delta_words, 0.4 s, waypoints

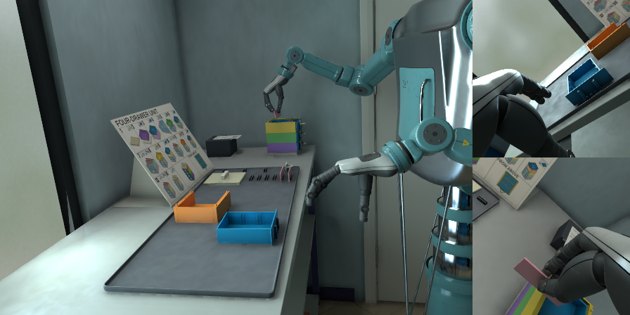R 143 192 1526, 11 99 -5, -95 12 28, 0, tips 15 41 124, 21 54 125, 4 54 125. L 179 302 738, -42 91 1, 91 42 -2, 96, tips 15 12 123, 21 -106 124, 4 -106 125. Base. Camera 1184, -2 23 97, 100 9 0

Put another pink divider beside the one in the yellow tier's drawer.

R right 10 down 21 away 76 cw 1 tipright 2t502514494i499491496m501495498 L right 0 B500500500
